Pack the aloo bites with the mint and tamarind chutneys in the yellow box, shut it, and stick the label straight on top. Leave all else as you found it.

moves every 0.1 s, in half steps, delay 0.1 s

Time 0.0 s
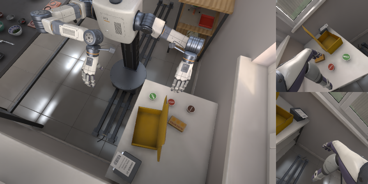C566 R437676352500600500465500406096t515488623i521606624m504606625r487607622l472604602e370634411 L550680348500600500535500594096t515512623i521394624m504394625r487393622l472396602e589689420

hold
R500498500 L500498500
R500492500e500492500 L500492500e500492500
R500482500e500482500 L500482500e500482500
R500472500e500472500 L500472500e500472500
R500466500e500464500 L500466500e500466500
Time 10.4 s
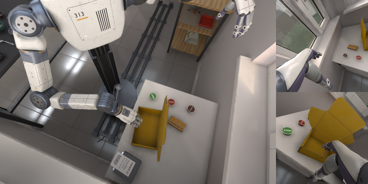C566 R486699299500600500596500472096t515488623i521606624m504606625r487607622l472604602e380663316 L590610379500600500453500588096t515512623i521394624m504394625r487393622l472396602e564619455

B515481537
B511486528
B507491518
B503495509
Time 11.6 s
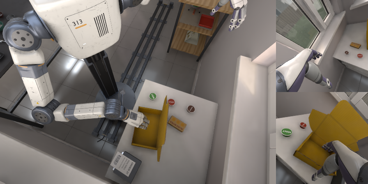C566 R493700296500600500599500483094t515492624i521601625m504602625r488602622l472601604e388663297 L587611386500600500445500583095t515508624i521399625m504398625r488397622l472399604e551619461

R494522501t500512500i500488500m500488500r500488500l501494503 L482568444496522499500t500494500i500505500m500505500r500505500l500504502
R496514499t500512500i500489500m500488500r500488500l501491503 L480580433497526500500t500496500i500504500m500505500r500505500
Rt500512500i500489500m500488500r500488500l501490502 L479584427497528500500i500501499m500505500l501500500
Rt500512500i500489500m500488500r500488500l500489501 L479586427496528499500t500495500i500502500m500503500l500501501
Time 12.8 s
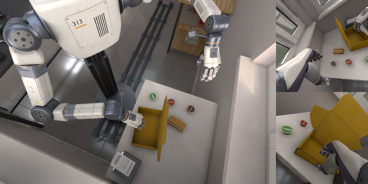C566 R492704296500600500598500482035t515522624i521571625m504572625r488572622l473574609e386664299 L575656348499600497493503600080t515501624i521406625m504406625r488405622l472406607e558611455

Rt500501500i500501500m500501500 L481578428498526499500
Rt500496501m500501501 L481580426500528497500
L477582423501528498500
L476582425500528500500
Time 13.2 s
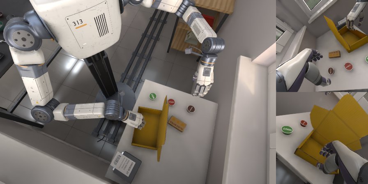C566 R492704296500600500598500482032t515524624i521571625m504571625r488572622l473574609e386664299 L571673333499600497513503599080t515501624i521406625m504406625r488405622l472406607e557632440

Rt500499500 L476582425500528500500
L478582426501528498500
L477582423501528498500
L477582423501528498500
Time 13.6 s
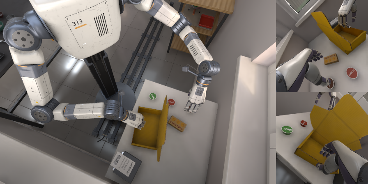C566 R492704296500600500598500482034t515522624i521571625m504571626r488572622l473574609e386664299 L565690317499600498533502594080t515501624i521406625m504406625r488405622l472406607e555645421

L478580426501528498500
L478576429502526497500
L483562442502522497500
L490542460501514498500
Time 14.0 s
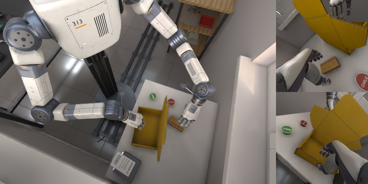C566 R492704296500600500598500482034t515522624i521571625m504571626r488572622l473574609e386664299 L561707302499600500551500586080t515501624i521406625m504406625r488405622l472406607e550651400

L496522479498508499500
R500500503
hold
hold
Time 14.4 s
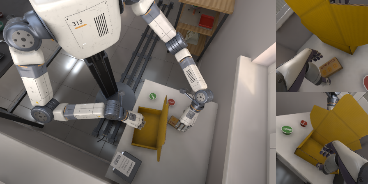C566 R492704296500600500598500482034t515522624i521571625m504571626r488572622l473574609e386664299 L560711298500600500556500583080t515501624i521406625m504406625r488405622l472406607e547651391

hold
R501512498
R501526498
R500542500
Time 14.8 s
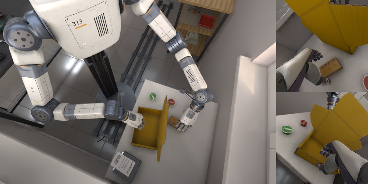C566 R492705296500600500598500482034t515522624i521571625m504571626r488572622l473574609e386664299 L560711298500600500556500583080t515501624i521406625m504406625r488405622l472406607e547651391

R500550500t500505500i500496500m500494500r500495500l500495500
R500546500
R500534500i500496500m500494500r500495500l500495500
R500518500t500504500i500496500m500494500r500495500l500495500
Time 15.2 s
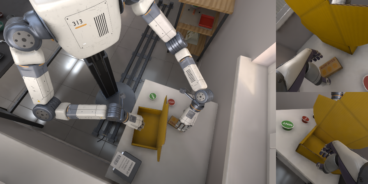C566 R492715296500600500598500482026t515526624i521568625m504566626r488568622l473570609e386666301 L560711298500600500556500583080t515501624i521406625m504406625r488405622l472406607e547651391

Rt500504500i500496500m500494500r500495500l500495500
Rt500504500i500495500m500494500r500495500l500495500
Rt500504500i500495500m500494499r500495500l500495500
Rt500504500i500495500m500494499r500495500l500495500
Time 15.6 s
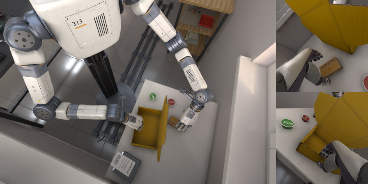C566 R492716296500600500598500482016t515531624i521563625m504559626r488562622l473564609e386666302 L560711298500600500556500583080t515501624i521406625m504406625r488405622l472406607e547651391

Rt499504500i500495500m500495500r500495500l500495500
Rt499504500i500495500m500496500r500494500l500495500
Rt500504500i500495500m500496500r500494500l500495500
Rt500505500i500495500r500494500l500495500
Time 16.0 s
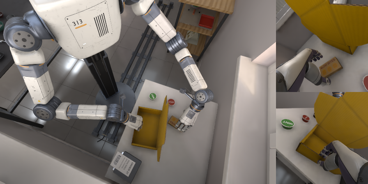C566 R492716296500600500598500482005t515535624i521557625m504554625r488555622l472558609e386666302 L560711298500600500556500583080t515501624i521406625m504406625r488405622l472406607e547651391

Rt500505500i500495500m500499500l500496500
Rt500503499i500499499m500499499r500495500l500495500
R500500503500502500500t501508497i500497498m500497498r500497499
R501502508500508500500t502514494i499495497m500495497r501496498
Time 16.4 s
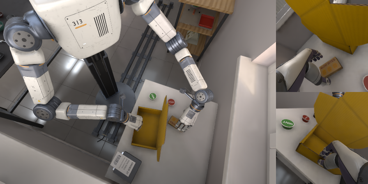C566 R492716296500600500598500482001t515537625i521553625m504552625r487551623l472552609e386666302 L560711298500600500556500583080t515501624i521406625m504406625r488405622l472406607e547651391

R506502519500516500500t502516494i499494498m500496498r501496498
R507500530500524500500i499493497m501495498r501497499l500499500
R510500537500530500500r500498499
R513500537500534500500t501514495r500498499
